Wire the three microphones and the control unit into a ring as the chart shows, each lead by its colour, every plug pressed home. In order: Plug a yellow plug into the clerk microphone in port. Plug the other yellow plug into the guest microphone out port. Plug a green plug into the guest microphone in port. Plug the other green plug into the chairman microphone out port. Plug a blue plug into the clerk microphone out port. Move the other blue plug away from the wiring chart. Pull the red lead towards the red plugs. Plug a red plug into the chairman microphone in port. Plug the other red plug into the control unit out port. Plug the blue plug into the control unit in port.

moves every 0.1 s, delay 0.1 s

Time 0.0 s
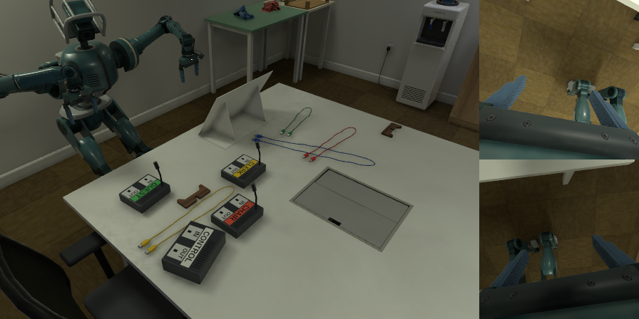C536 R328692592501600500444501417110e255648576 L428704728501600500444500417110e390648794

hold
L500498502496500497500
L500496504490501491500
L500494506485501487500
L499493504483502486500
L500492503483502486500e490596506
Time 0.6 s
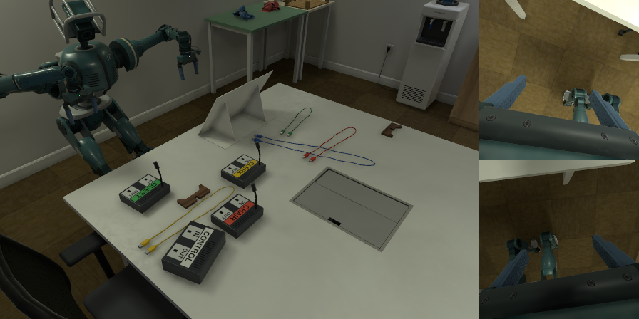C536 R328692592501600500444501417110e255648576 L428702730514598484443495418110e387663802

L500492505483502486500e484578498
L500490509482502484500e475570496
L499487511479503481500
L499486512478504479500
L499485512478505478500
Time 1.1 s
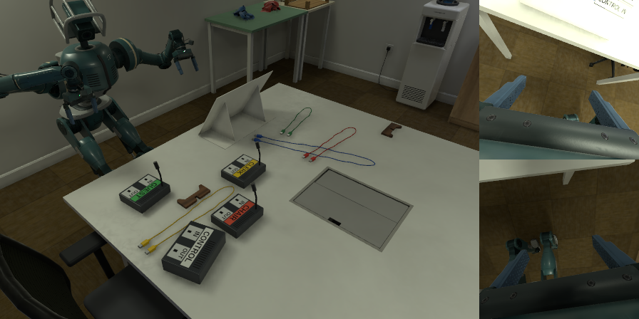C536 R328692592501600500444501417110e255648576 L427697735539578451436485425110e377707801

L498485512479506478500
L497484512479507478500
L498488509485505483500
L500494504493502492500
hold
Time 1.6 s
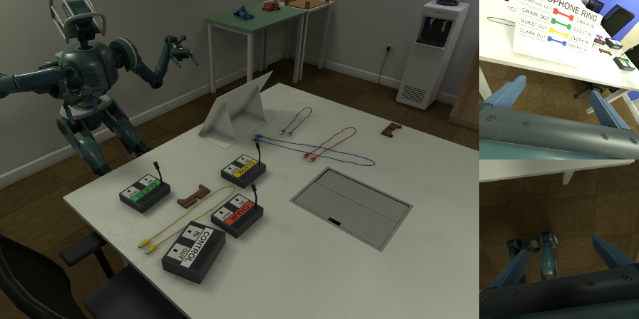C536 R328692592501600500444501417110e255648576 L426690741554541427424487436110e361734785

hold
R506495494498513502489 L509508479505493508500
R512490489496526504478 L517514458510486515492
R515489486495531505500 L520512449512484518500
R514489487495532506475e523479505 L517505454511485516480
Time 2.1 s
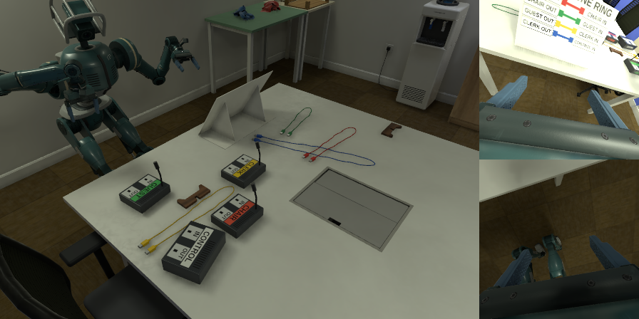C536 R331690589497600497426496433097e258645577 L431693729556554438434484427102e366729789

R513488487496532506500e524478507 L512495469508489512500
R514487487497532506482 L507486483505493507477
R514488488498531507500 L503480493502496504500
R514489489498531507487 L502478496501498502478
R514488489499531507500 L501478497
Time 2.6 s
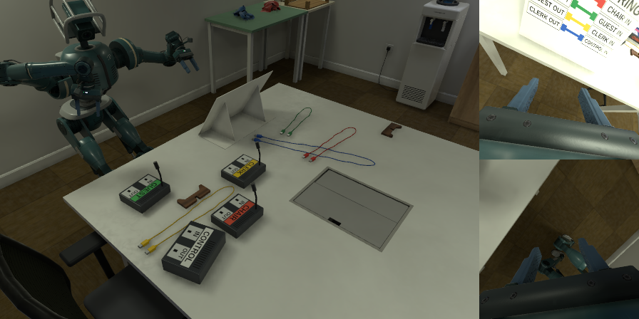C536 R339684582482598498403482484061e271635580 L436688717555569452449483416066e386701797

R513488490500530507487e526489508 L500478496501501501500
R512491491500526506500 L500482494503501502500e499444514
R510493494500521504500 L501486494504501504500
R508495494501518503500 L501489495504500504500e476409516
R508497494502517503491 L502489493505500505479e474405500
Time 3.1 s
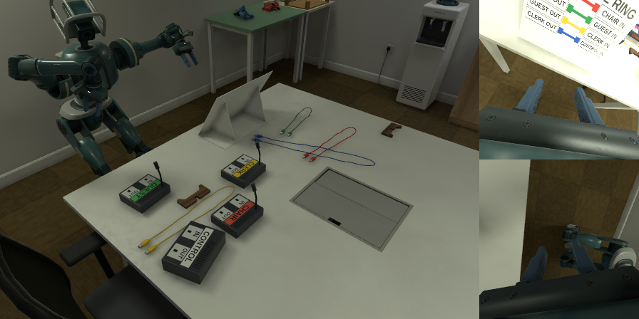C536 R345679577473596509409472530043e284631583 L436678715551573455449484416055e386673803

R508502495502516503500 L503494484508501508500e486410478
R508506495501515503500 L503495477511502509500
R507507495501514503500 L503497473514504511500
R505504498501508502500 L503499468518505512500
L503501467518505512500
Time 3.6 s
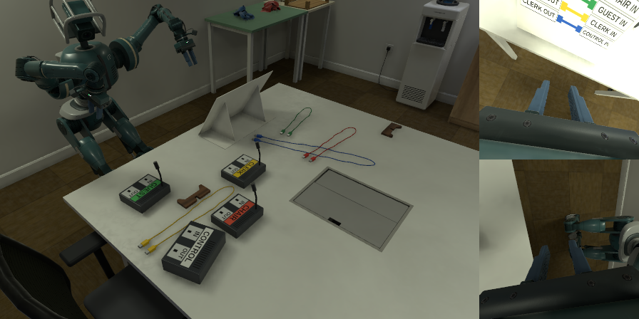C536 R349681575472594519422466553034e291632584 L437675704537588470447493415034e381631791

L501502478511504507500
L500501493
hold
hold
B501499501
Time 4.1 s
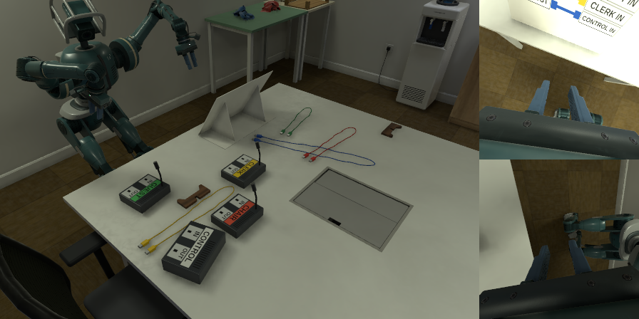C536 R349681575472594519422466553034e291633584 L437676696528594480444500417034e386621773

B507496506
B517490515
B528484526
B538479535
B546474542
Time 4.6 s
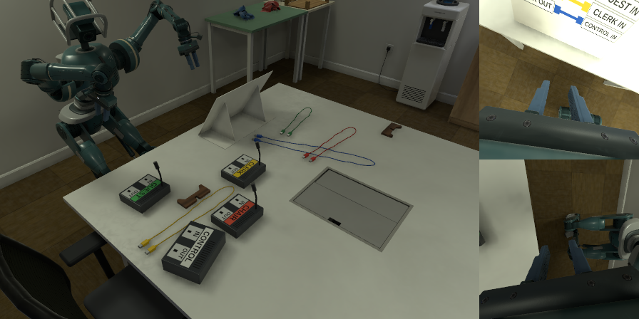C536 R359681569471594517419466548034e299633577 L441676695529594482448500414034e386621771

B552471548
B557469553
B559468555
B559467554
B557468552
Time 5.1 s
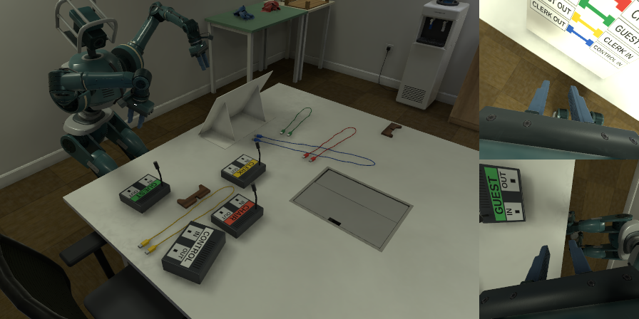C536 R398681555468594512412466533034e336633552 L456676693532594487465500406034e388621758

B553471549
B547475544
B539479536
B530483527
B519489518
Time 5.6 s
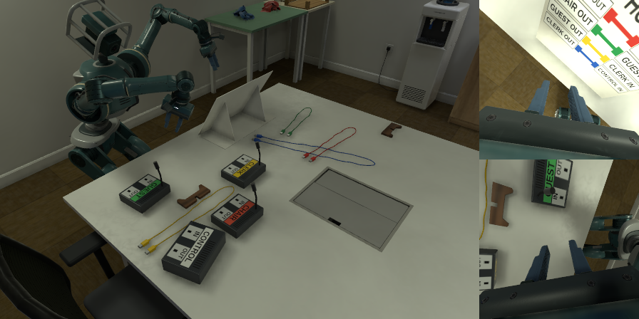C536 R434681548466594507408466519034e375633535 L470676694534594493480500402034e392621747

B508495509
hold
hold
hold
hold
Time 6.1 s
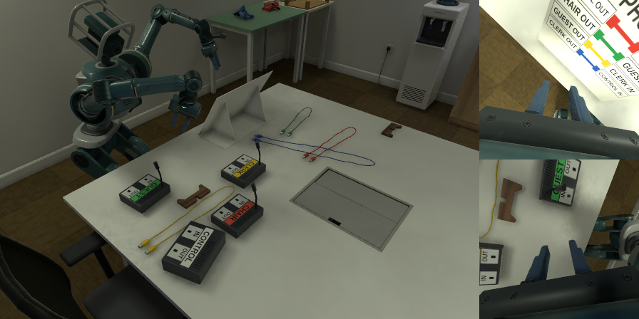C536 R439681548466594506407466516034e383633533 L471676695534594494482500402034e393621745

hold
hold
R499505493502513498500
R498511485504525496500
R498513480506531495500
R499513481505532495500e476517475
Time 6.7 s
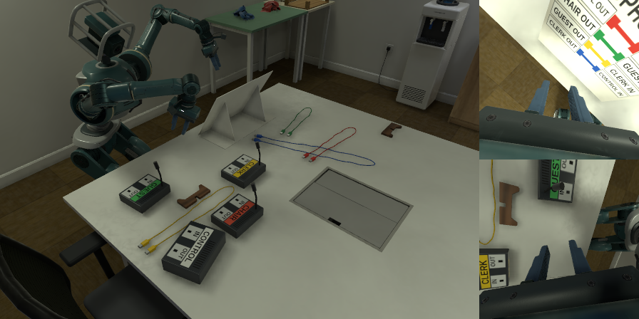C536 R439683545471595514411468531034e380634529 L471676695534594493482500402034e393621745

R499513481504532494500e473519474
R499513480503531493500e471523474
R500512479502531493500e470523477
R501513479501532493500e471524480
R501513479501532493500e470522483
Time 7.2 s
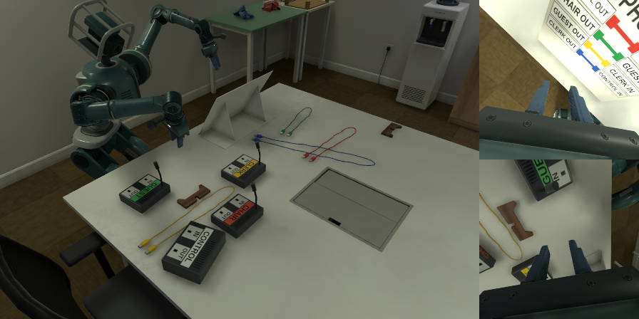C536 R438690534495595531438473574034e366645516 L471676694534594493482500402034e393621745

R500513478500532493500e470526484
R500512476499532493500
R500513475498532493500
R499513475497532493500
R499513475497533494500
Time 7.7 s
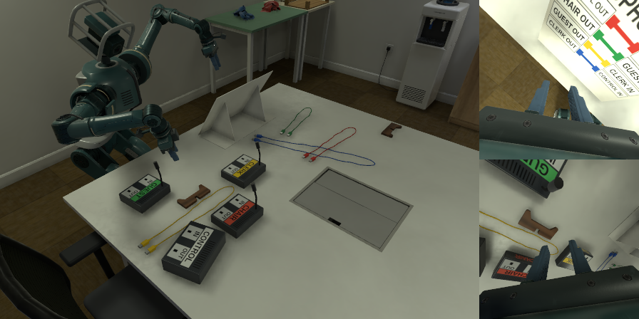C536 R438696522525594524486479597034e350657508 L471676694534594494482500402034e393621745

R499512475496533494500
R498512474496533495500
R497512473495532495500
R497513472494533496500
R496513473493533497500
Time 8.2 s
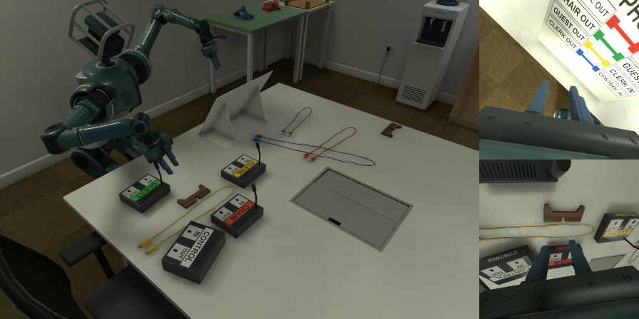C536 R437702509542591498540484590034e340665506 L471676695534594494482500402034e393621745

R495512473493533497500
R494512473493533497500
R493512472493534498500
R493511473493533500500
R492511474493533500500
